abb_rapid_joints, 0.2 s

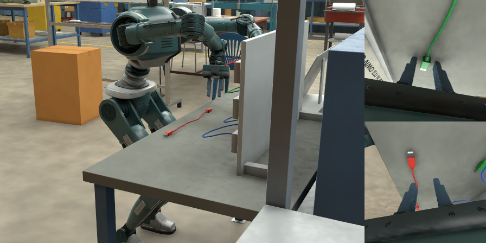R joints 101 10 -112 110 -89 95 -6, 364 -76 83, 12 -45 -89, 97 24 1, 34. L joints 93 23 -120 74 -97 85 -37, 539 247 17, 0 48 -88, -100 -1 -1, 34. Torso joints 310. Base. Camera 1141 -1864 555, -44 85 -29, 89 46 0
T_ROB_R: MoveAbsJ [101.4,9.6,-111.5,109.7,-89.1,95.3,-6.3], vmax, fine, tool0;
T_ROB_R: g_MoveTo 33.7;
T_ROB_L: MoveAbsJ [93.3,23.0,-120.2,74.2,-97.1,85.3,-36.6], vmax, fine, tool0;
T_ROB_L: g_MoveTo 33.8;
Set_torso [309.7];
Set_base [0.0,0.0,0.0];

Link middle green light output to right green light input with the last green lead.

T_ROB_R: MoveAbsJ [101.4,9.7,-111.5,109.7,-89.1,95.3,-6.3], vmax, fine, tool0;
T_ROB_L: MoveAbsJ [93.2,23.0,-120.2,74.2,-97.2,85.0,-36.5], vmax, fine, tool0;
Set_base [0.0,-0.1,0.0];
